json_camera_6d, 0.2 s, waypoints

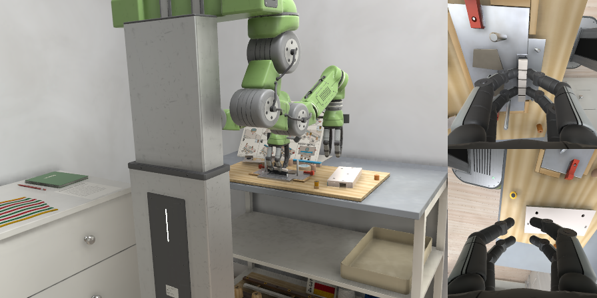R 383 10 1510, 4 98 21, 36 -21 91, 25, tips 18 -20 147, 18 20 146, -18 20 146, -18 -20 146. L 211 73 1687, -2 98 18, -58 13 -81, 8, tips 18 12 146, 18 -12 147, -18 -13 146, -18 12 146. Base. Camera 485, -5 -98 -21
{"right": {"position": [0.383, 0.010, 1.510], "rotation": [-0.931, -0.034, 0.363, 0.362, -0.208, 0.909], "gripper": 0.025, "thumb": [0.018, -0.020, 0.147], "index": [0.018, 0.020, 0.146], "middle": [-0.018, 0.020, 0.146], "ring": [-0.018, -0.020, 0.146]}, "left": {"position": [0.211, 0.073, 1.687], "rotation": [0.817, 0.117, -0.564, -0.576, 0.134, -0.806], "gripper": 0.008, "thumb": [0.018, 0.012, 0.146], "index": [0.018, -0.012, 0.147], "middle": [-0.018, -0.013, 0.146], "ring": [-0.018, 0.012, 0.146]}, "base": [0.000, 0.000, 0.000]}

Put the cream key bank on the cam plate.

{"right": {"position": [0.383, 0.011, 1.511], "rotation": [-0.928, -0.040, 0.371, 0.371, -0.210, 0.905], "gripper": 0.025, "thumb": [0.018, -0.020, 0.147], "index": [0.018, 0.021, 0.146], "middle": [-0.018, 0.021, 0.146], "ring": [-0.018, -0.021, 0.146]}, "left": {"position": [0.211, 0.075, 1.689], "rotation": [0.817, 0.132, -0.562, -0.575, 0.097, -0.812], "gripper": 0.000, "thumb": [0.018, -0.002, 0.140], "index": [0.018, 0.009, 0.137], "middle": [-0.018, 0.006, 0.138], "ring": [-0.018, -0.005, 0.139]}, "base": [0.000, 0.000, 0.000]}
